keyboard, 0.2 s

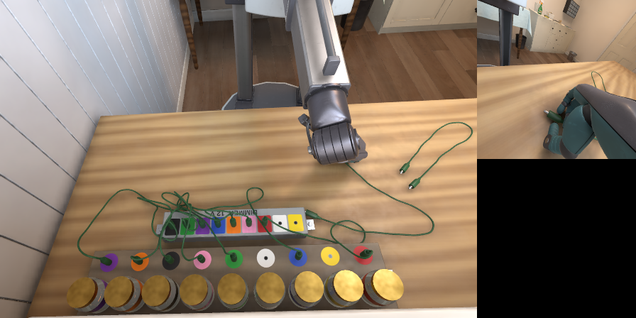R 219 586 399, -12 97 19, 85 0 52, 7, tips 18 29 104, 18 66 105, 6 36 87, -9 31 78, -18 32 70. Base. Camera 582, -4 83 56, 100 5 0

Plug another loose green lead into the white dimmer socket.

> f1 x1 thumb -1 1 0 index 0 -1 -1
